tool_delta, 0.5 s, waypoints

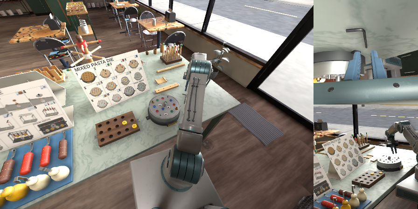R 227 568 604, -23 70 -67, 94 0 -33, 18. Camera 627, 0 77 64, 100 0 0

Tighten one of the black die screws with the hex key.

R511500556500500500500
